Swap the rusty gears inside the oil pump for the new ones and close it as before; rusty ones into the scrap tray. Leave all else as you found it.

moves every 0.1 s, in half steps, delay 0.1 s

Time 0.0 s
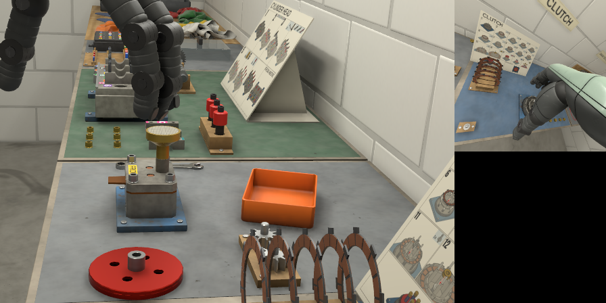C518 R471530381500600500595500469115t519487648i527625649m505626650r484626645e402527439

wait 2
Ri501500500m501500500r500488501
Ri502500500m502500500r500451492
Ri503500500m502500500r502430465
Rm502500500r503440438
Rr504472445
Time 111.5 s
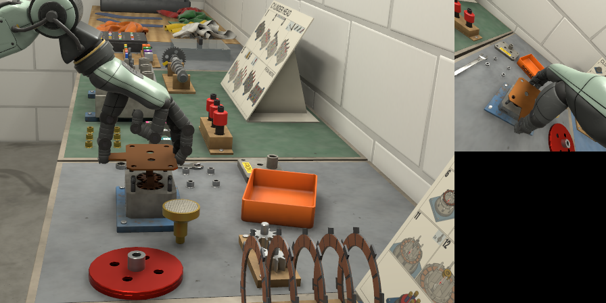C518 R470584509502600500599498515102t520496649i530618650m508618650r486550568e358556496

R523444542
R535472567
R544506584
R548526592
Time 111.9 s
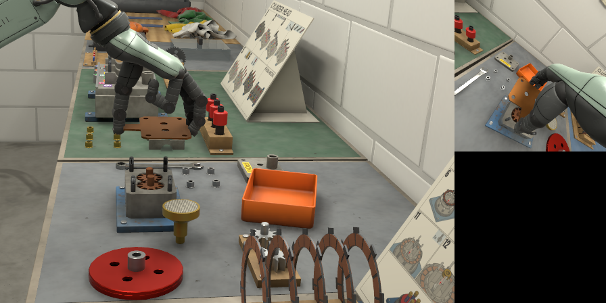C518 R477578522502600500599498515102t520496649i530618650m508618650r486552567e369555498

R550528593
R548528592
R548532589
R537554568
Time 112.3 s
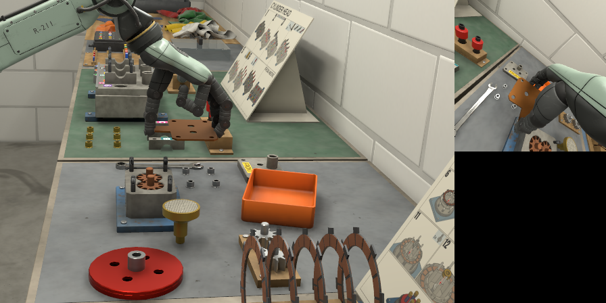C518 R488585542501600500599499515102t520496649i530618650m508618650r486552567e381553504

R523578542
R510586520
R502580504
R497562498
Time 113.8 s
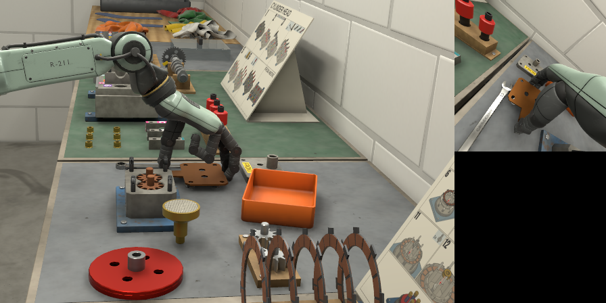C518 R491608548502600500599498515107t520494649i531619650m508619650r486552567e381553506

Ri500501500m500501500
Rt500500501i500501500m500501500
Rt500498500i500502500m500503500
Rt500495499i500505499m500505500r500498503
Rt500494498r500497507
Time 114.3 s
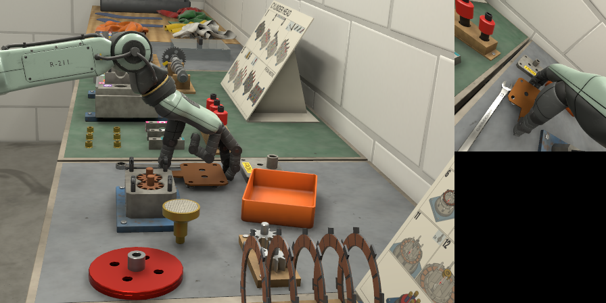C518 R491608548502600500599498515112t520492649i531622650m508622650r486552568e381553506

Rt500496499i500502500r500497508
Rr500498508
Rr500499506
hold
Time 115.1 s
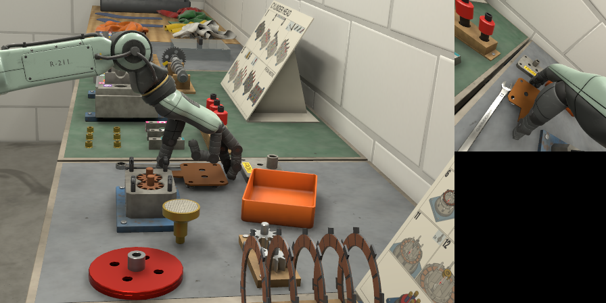C518 R491606548502600500599498515115t520488648i531624650m508625650r486548579e381553506

R500428500
R496414495
R486418472
R475436451
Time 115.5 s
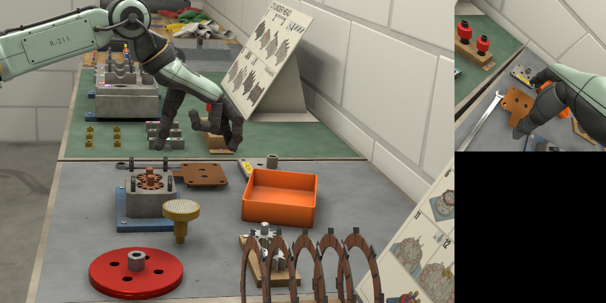C518 R490589546503600500599497515115t520488648i531624650m508625650r486548579e381553505

R474464448
R479490459
R490502477
R498502493
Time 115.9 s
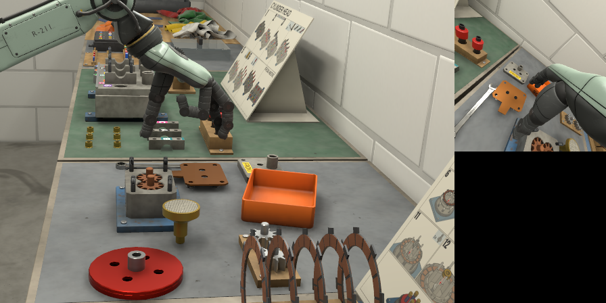C518 R485585537502600501599497515115t520488648i531624650m508625650r486548579e377554502

hold
hold
hold
Ri499500500m499492500
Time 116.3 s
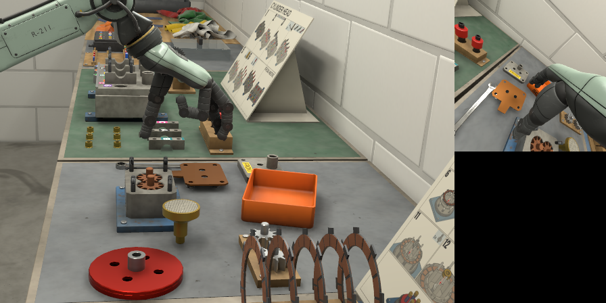C518 R485585537502600500599498515115t520488648i531624650m508625650r486548579e377554502

Ri495501500m498469494
Ri491501499m498441471
Rt500499500i492501499m500440446
Ri494501499
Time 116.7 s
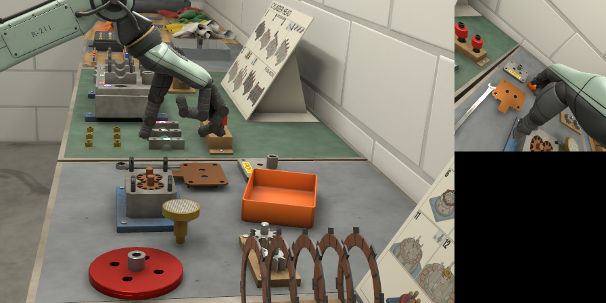C518 R485585537502600500599498515088t520487648i523624649m506565621r486548579e377554502

hold
Rm501497492
Rm501499493
hold
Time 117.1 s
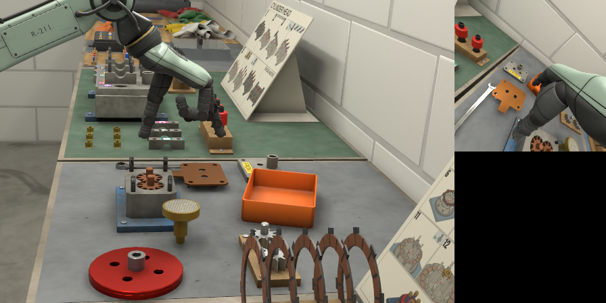C518 R485585537502600500599498515082t520487647i520624649m508552593r486548579e377554502

R498500499t500506501i500498500m500500497
R489494482501500498500t500509501i500495501
R477488458500500497500t500511501i500493501
R465482433501500496500t499511500i499494499
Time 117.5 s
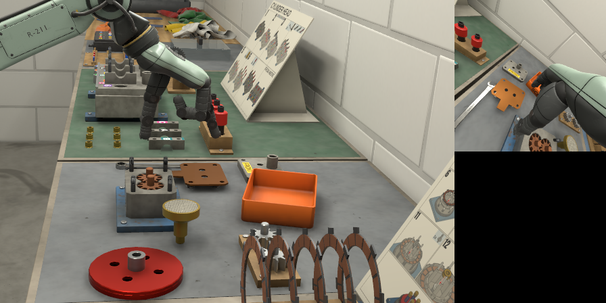C518 R482583531504600500599496515066t520497649i520613652m508552590r486548579e373555500

R456480416501500496500t499511500i499495498
R456490416501500496500t500511500
R460506427t500511500i500496499
R475518453t500511500i500493500
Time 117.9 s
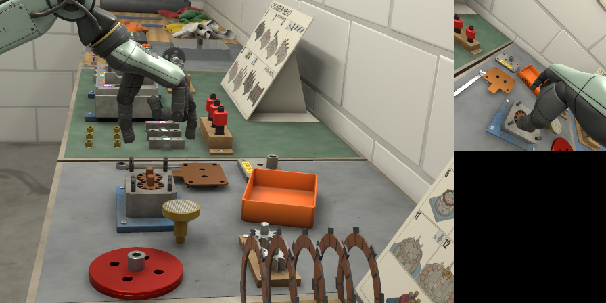C518 R473582516507600502599493515052t520509649i519609650m508552590r486548579e360556496

R492520481498500499500t500511500i500490500
R498518496t500510500i500489500
R500510500t500509500i500489500
R500506500t500508500i500489500
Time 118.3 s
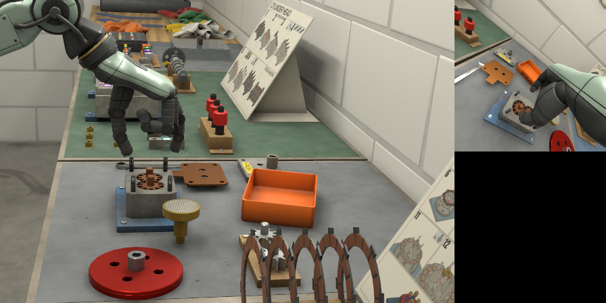C518 R472585513507600501599493515031t519523649i519594650m508552590r486548579e357556496

R500506500t500508500i500489500
R502508501t500509500i501489500
R502508501t500509500i501489500
R500508500t500501500i500495500
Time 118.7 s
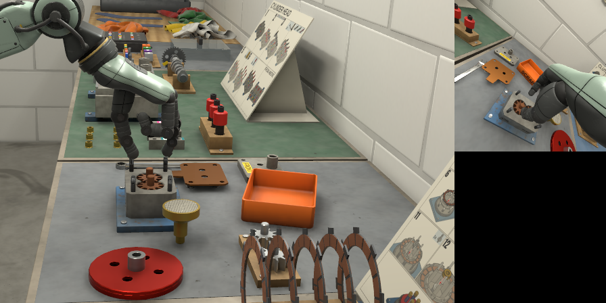C518 R472587513507600501599493515014t519533649i520581650m508552590r486548579e357556496

R500508500t501507498i501492498m500500498r500500499
R500506500t500501500i500499500m500501500r500500501
R500506500t500503500i500497500m500500501
R500508500i500500501m500500501r500500501
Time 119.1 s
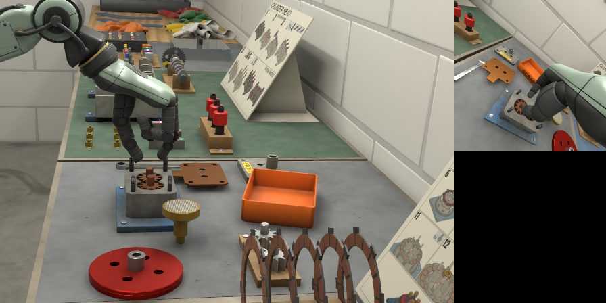C518 R472589513507600501599493515011t520535648i521578650m508552590r486548580e357556496

R500508500i500499500
R500506500t501512497i502489497m500500497r500501497
R498506499t500501500i500499500m499500500r500501500
R498508499t500505499i500496499m500500499r500500499
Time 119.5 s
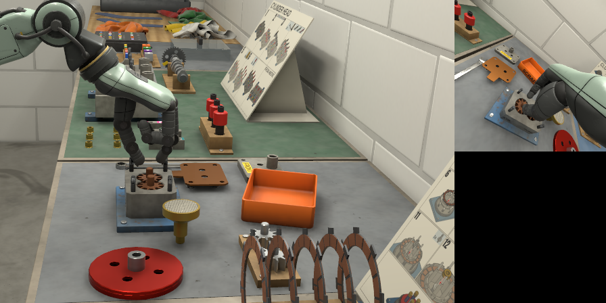C518 R472590513507600501599493515000t520542647i522571648m508552588r486549578e356556496

R500508500t499494502i499506502m500500502r500499501
R500508500t500501500i500500501m500500501
R500506500t500496501i500503501r500500501
R500506500
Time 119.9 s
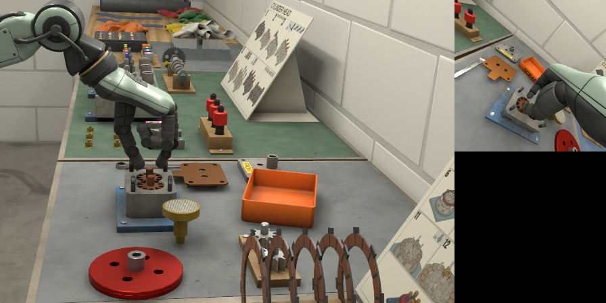C518 R472592513507600501599493515006t520539648i521575650m508552590r486548580e356556496

R500506500
R500508500
R500508500
R500508500
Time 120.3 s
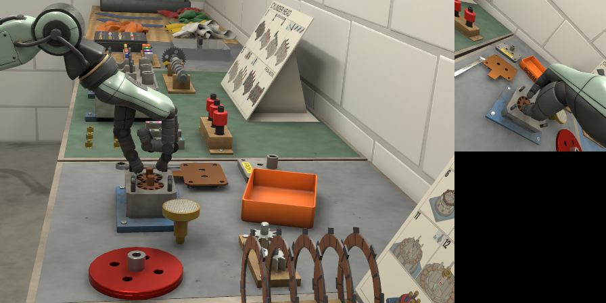C518 R472593513507600501599493515008t520537649i521576650m508552590r486548580e355556496

R500506500
R500504500
hold
hold
Rt500503500i500498500
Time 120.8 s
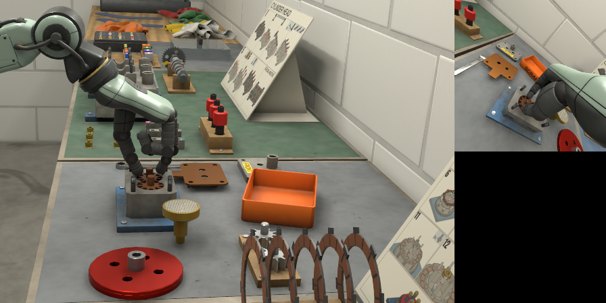C518 R472594513507600501599493515008t520537649i521576650m508552590r486548580e355556496

Rt500505500i500496500
Rt500506500
Rt500505500i500496500
Rt500504500i500496500
Rt500499500i500496500
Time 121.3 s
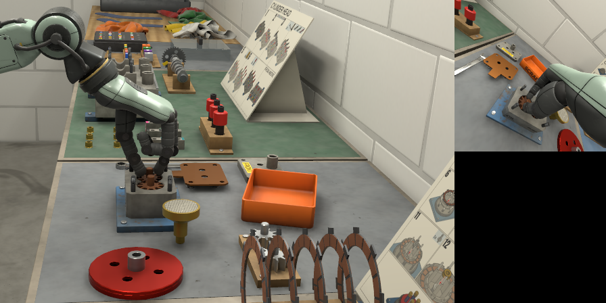C518 R472594513507600501599493515001t520542649i521571650m508552590r486548580e355556496

Rt500502499i500499499
Rt500506498i501495498m500500499r500500499
Rt501512496i501492497m500500496r500500496
Rt501513496i502490497
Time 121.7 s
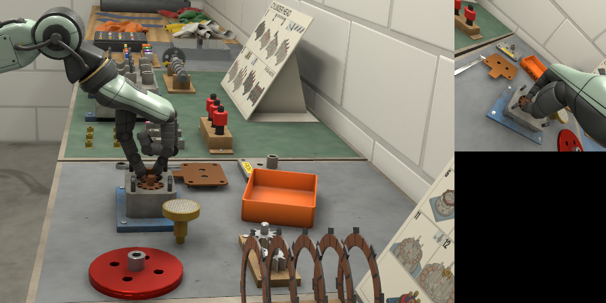C518 R472594513507600501599493515000t520543649i522570650m508552589r486548579e355556496

R500494500m500500496r500500496
R500480500t501511497m500500496r500500497
R500464500i501490497r500500497
R500456500m500500496r500501497
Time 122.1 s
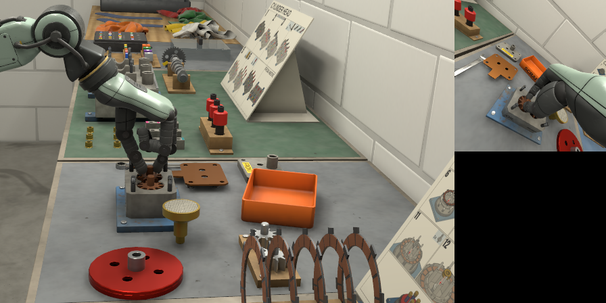C518 R472591513507600501599493515000t520544648i522570650m508553584r486549574e356556496

R509450502m500500496r500501497
R530442507500504500500
R559444515500506500500m500500497r500501497
R586468520500508503500m500500497r500501497
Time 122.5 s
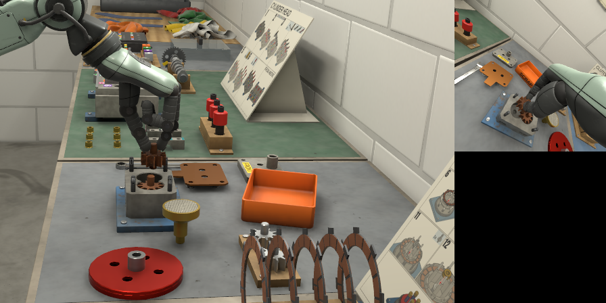C518 R477580514508600501599492513000t519544648i521570650m508553580r486550571e366556497

R603496523500510503500
R609508525500510500500m500501498r500501498
R606512522500510497500
R604516521500510497500
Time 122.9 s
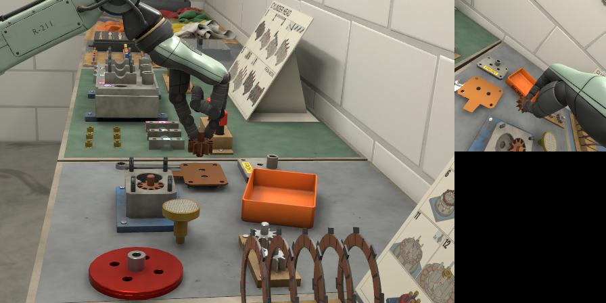C518 R502580520506600500600494505000t519544648i521570650m508554576r486551567e388552501

R603518523500508497500
R605520524500510497500
R594522521501510498500
R572522517501506498500
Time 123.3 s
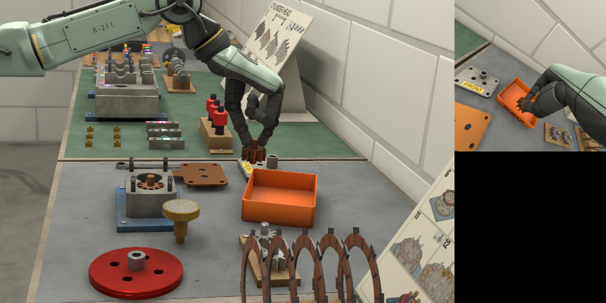C518 R522583524506600500600494499000t519544648i521570650m508554576r486551567e407543505

R546518509500504497500
R518508503
hold
hold
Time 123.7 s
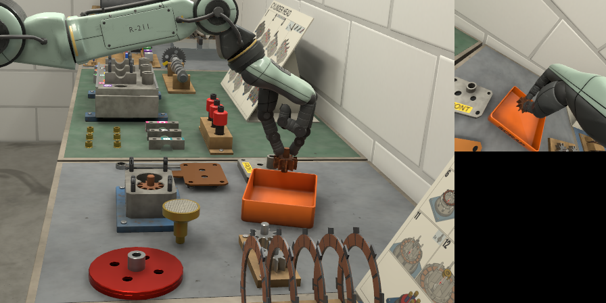C518 R530586526506600500600494496000t519544648i521570650m508554576r486551567e412540506

hold
R501500498501500498500
hold
hold
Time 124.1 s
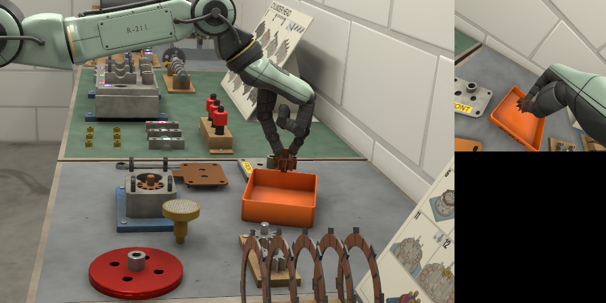C518 R530587525507600500600493496000t519544648i521570650m508554576r486551567e412541506

hold
R500518503
R502538501
R502548501
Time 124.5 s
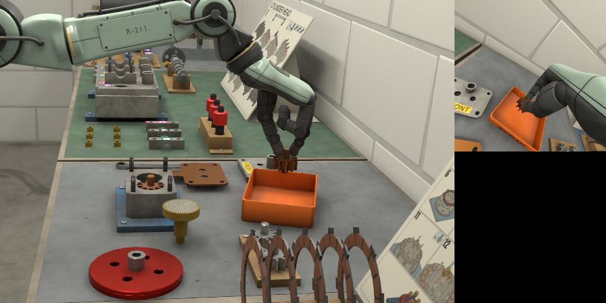C518 R530589526507600500600493496000t519544648i521570650m508554576r486551567e412541506

R500548500
R500538500
R498524499
hold
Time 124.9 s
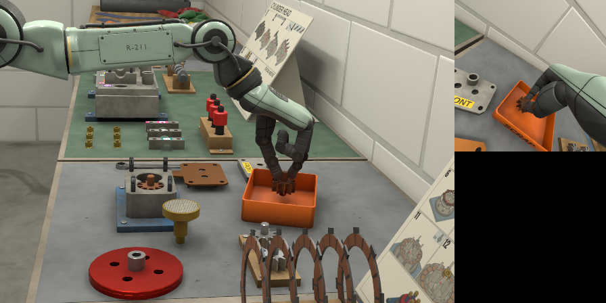C518 R531599526507600500600493496000t519544648i521570650m508554576r486551567e412541506

hold
R500498500
hold
R500500500t501508498i501492498
Rt500503499i500497499
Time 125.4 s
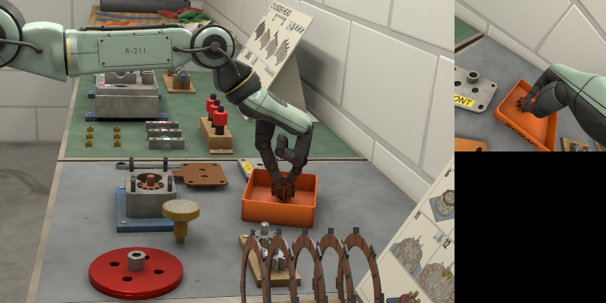C518 R531600526507600500600493496000t519544648i521570650m508554576r486551567e412541506

Rt500499500i500501500
hold
Ri500501500
Rt500499500i500501500
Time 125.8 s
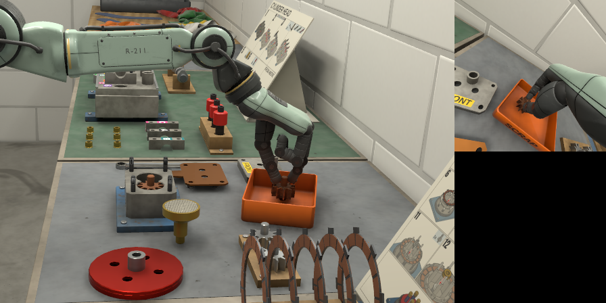C518 R531600526507600500600493496002t519542649i521571650m508554576r486551567e412541506

Rt500497500i499503500
Rt500495500i499504500
Rt500497500
Rt500497500i500501500m500498504r500498504
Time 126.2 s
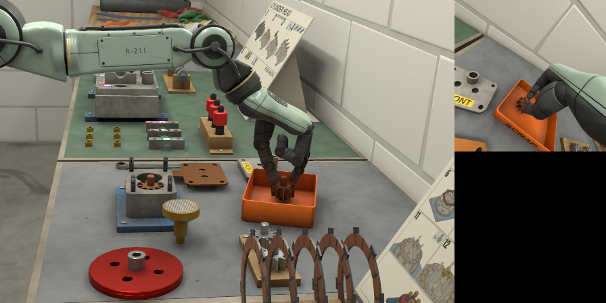C518 R531600526507600500600493496007t519538649i521575650m508554576r486551567e412541506

Rm500497505r500497507
Ri500501500m500499509r500498509
R500496500m500500507r500499507
R498476499m500501505r500500505
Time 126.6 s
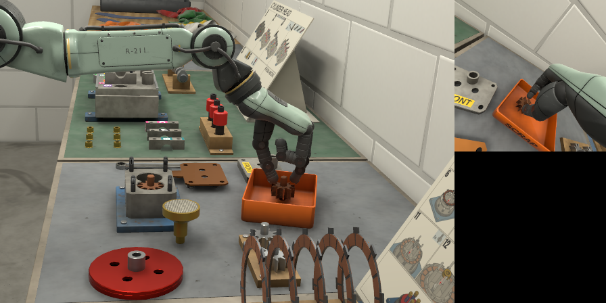C518 R531599526507600500600493496008t519537649i521576650m508552585r486548576e412541506

R490454497m500501504r500500503
R465450486500496500500m500500503
R438458476499494502500i500499500m500500503r500500501
R417470467499492502500
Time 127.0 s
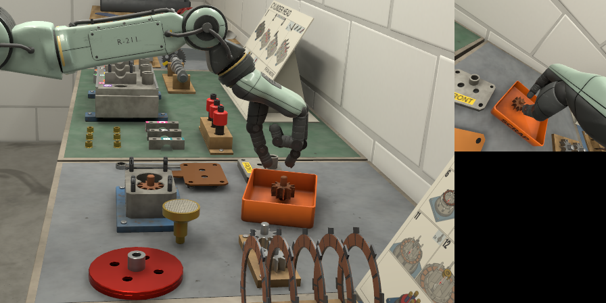C518 R523590523507600500600493499008t519537649i521576650m508552589r486548579e405545504

R405480463500492500500
R401488462502490501500
R401488462500490503500
R402490461499490502500
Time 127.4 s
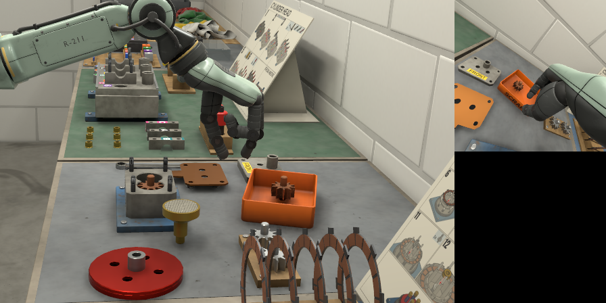C518 R502585515508600501600492505008t519537649i521576650m508552590r486548579e385552499

R401492462499490502500
R401496462500492503500
R402500461500492503500
R421518468500492503500
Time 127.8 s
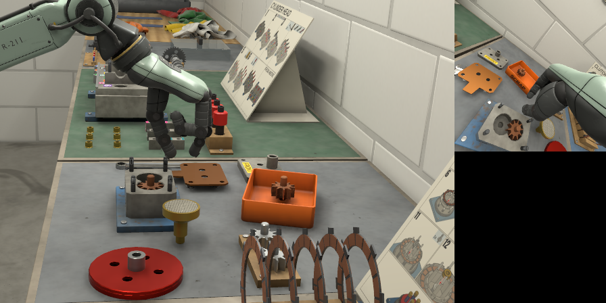C518 R481584507508600501599492512008t519537649i521576650m508552590r486548579e365556496

R447540480500494503500
R474550491
R492546497
R498526499
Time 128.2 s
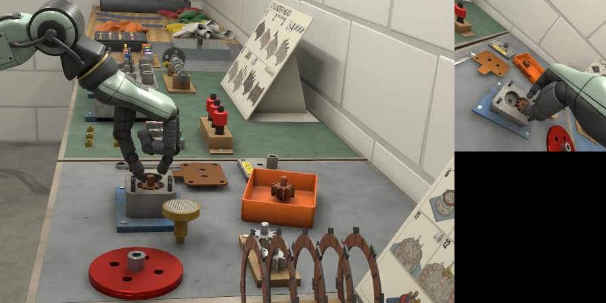C518 R474593505507600501599493515008t519537649i521576650m508552590r486548579e356556496

R498510499
hold
hold
Rt500501500i500498500
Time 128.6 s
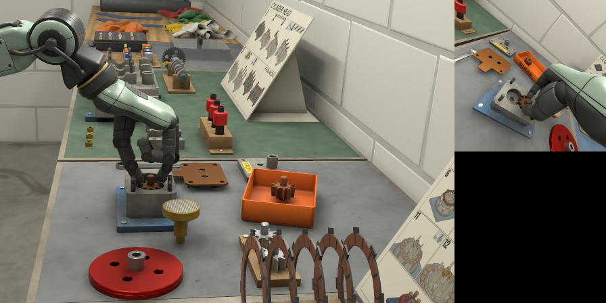C518 R473594504507600501599493515008t519537649i521576650m508552590r486548579e356556496

Rt500504500i500495500
Rt500505500i500494500
Ri501494500
Rt500504500i500498500
Rt500504500
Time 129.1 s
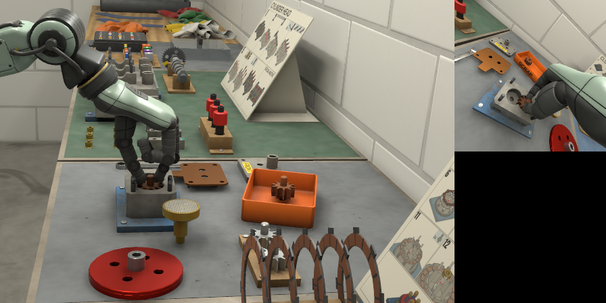C518 R474594504507600501599493515001t519541649i521570651m508552590r486548579e356556496

Rt500501500i500497499
Rt500504499i501492498m500500499r500500499
Rt501508497i502488496m500500496r500500496
Rt501511496i502486495
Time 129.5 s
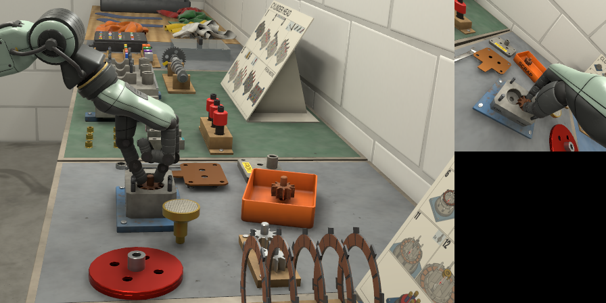C518 R474594504507600501599493515000t519543649i521569650m508552588r486548578e356556496

R500498500i502487496m500500496r500500496
R500488500i502488496m500500496r500500497
R500474500m500500496r500500497
R500462500t502511497m500500496r500501497
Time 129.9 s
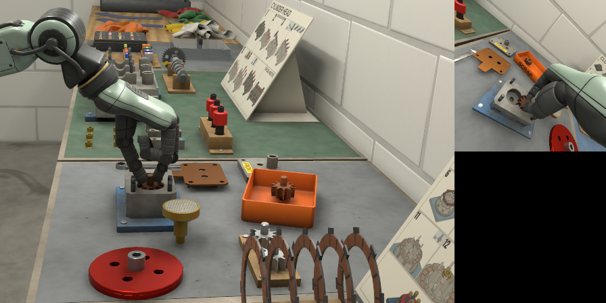C518 R474593504507600501599493515000t519543648i522568650m508552584r486548574e357556496

R500456500
R516444502500502500500i502489496m500500496r500501497
R535436504500504500500
R564452508499508502500m500500497r500501497
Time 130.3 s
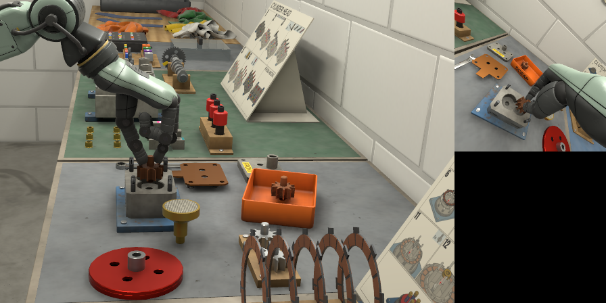C518 R476582505507600501599493513000t519542649i522568650m508552579r486549570e363556496

R589480515499512502500m500501498
R605500517500514500500
R605508517501514498500m500501498r500502499
R602514514500514497500
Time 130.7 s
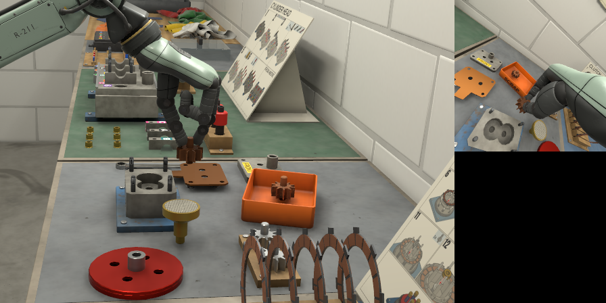C518 R495578507506600501600494505000t519542649i522568650m508553577r486550568e384553497

R599518515498514499500
R601520516500514497500
R601522516500514497500
R582524512500512497500
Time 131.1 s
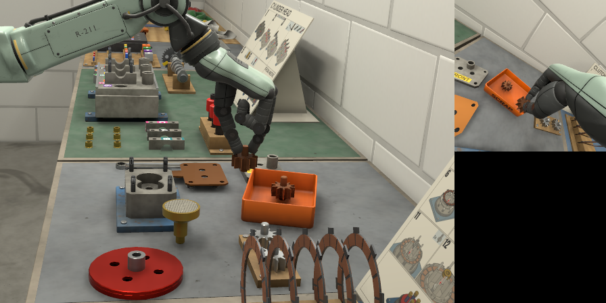C518 R518583510506600500600494494000t519542649i522568650m508554575r486552567e403546500

R555522507500508497500
R528514503500504497500
hold
hold
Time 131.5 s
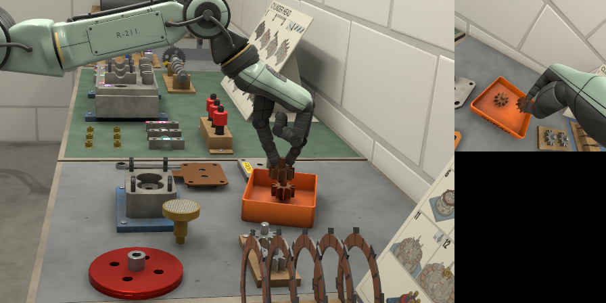C518 R528586512506600499599494489000t519542649i522568650m508554575r486552567e409543502

hold
hold
hold
hold
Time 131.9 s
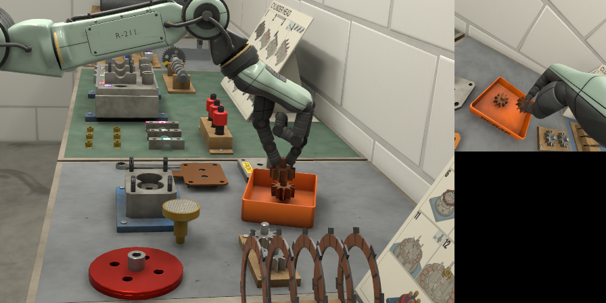C518 R528586512507600499599493489000t519542649i522568650m508554575r486552567e409543502

R498518499
R497538500
R499550502
R500548500
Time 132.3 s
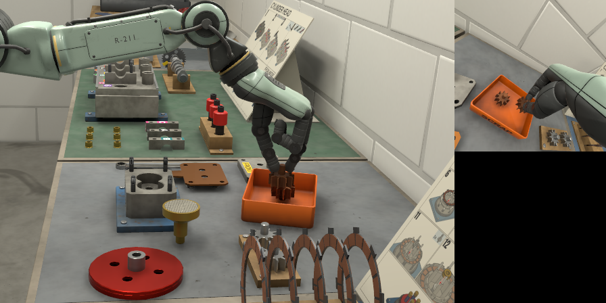C518 R528592512507600499599493489000t519542649i522568650m508554575r486552567e408543502

R500538500
R498524499
hold
R500502500
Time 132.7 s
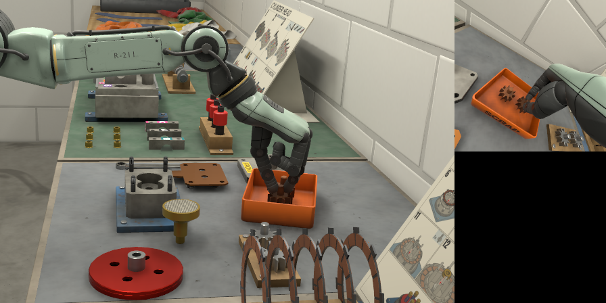C518 R528600512507600499599493489000t519542649i522568650m508554575r486552567e408543502

hold
R500498500t502512496i501490497
Rt502509497i501493498
Rt501503499i501497499
